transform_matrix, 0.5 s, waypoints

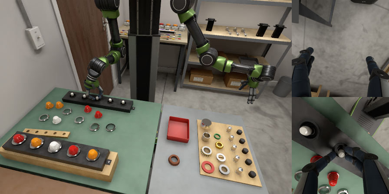R 342 -313 55, -5 8 -100, -52 85 10, 21, tips 0 -20 146, 12 19 147, -12 19 146. L 294 725 59, 0 0 -100, -100 0 0, 126, tips 0 75 145, 12 -74 147, -12 -74 147. Camera 1165 -7 761, -76 2 -65, 1 100 3
right matrix: -0.854 -0.518 -0.052 0.342 -0.521 0.850 0.082 -0.313 0.001 0.097 -0.995 0.055; gripper: 0.021; thumb: 0.000 -0.020 0.146; index: 0.012 0.019 0.147; middle: -0.012 0.019 0.146
left matrix: 0.000 -1.000 -0.002 0.294 -1.000 0.000 -0.002 0.725 0.002 0.002 -1.000 0.059; gripper: 0.126; thumb: 0.000 0.075 0.145; index: 0.012 -0.074 0.147; middle: -0.012 -0.074 0.147

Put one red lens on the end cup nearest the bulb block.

right matrix: -0.854 -0.518 -0.051 0.343 -0.521 0.850 0.082 -0.314 0.001 0.097 -0.995 0.064; index: 0.012 0.018 0.147; middle: -0.012 0.019 0.147
left matrix: -0.001 -1.000 -0.002 0.294 -1.000 0.001 -0.002 0.725 0.002 0.002 -1.000 0.058
